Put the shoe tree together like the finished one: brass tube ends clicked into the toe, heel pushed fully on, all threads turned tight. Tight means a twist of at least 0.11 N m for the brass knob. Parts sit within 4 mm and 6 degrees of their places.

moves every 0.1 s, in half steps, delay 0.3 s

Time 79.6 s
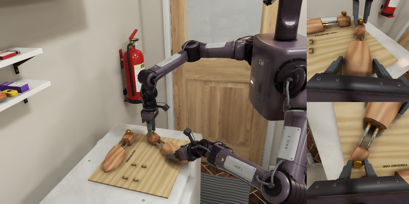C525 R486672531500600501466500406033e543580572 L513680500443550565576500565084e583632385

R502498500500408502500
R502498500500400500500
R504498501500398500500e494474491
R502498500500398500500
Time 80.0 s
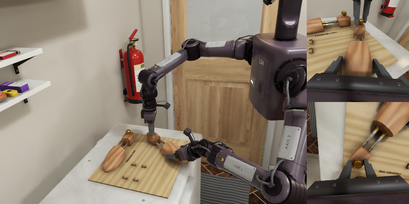C525 R486672531499600500508500400033e543577571 L513680500443550565576500565084e583632385

R502498500500398500500
R502498500500398500500
R504498499500398502500
R504498499500398502500e496476485
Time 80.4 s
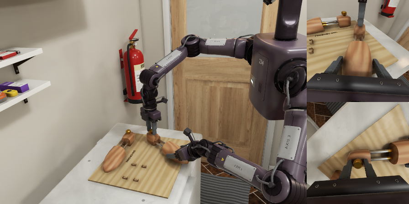C525 R486672531500600500570500428033e543573570 L513680500443550565576500565084e583632385

R502498500502400500500 Le496502501
R502498500502400500500e494488485
R500498500500398500500
R505502503500398500500e497508495
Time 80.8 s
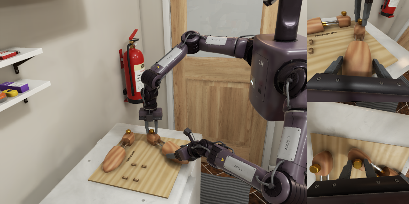C525 R486672531499600500600501509033e542566567 L513680500444550565576500565084e583632384

R502498500500398500500e498514499
R502498501500398500500
R502498500500398500500e500498498
R502498500500398500500e500502498
